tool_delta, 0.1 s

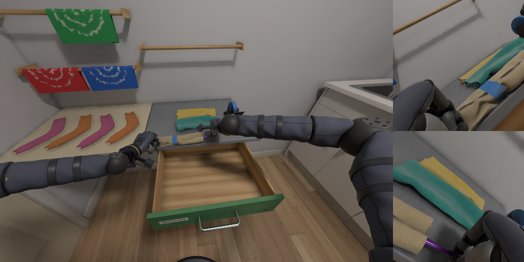R 84 435 502, -3 98 21, -12 -21 97, 0, tips 15 40 125, 17 51 125, 6 45 63, -10 43 56, -22 42 51. L -184 445 451, 23 81 55, -18 59 -79, 0, tips 21 -44 80, 18 -42 122, 7 -43 75, -10 -40 66, -22 -39 60. Base. Head 0 39. Camera 1257, 0 63 78, 100 0 0

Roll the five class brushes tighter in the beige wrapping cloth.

R500500500t503516495i501492497m500500500r500500500l501500500 L500501502500500500500t500500501i501504498m500500500r500500500l500500500 B500500500
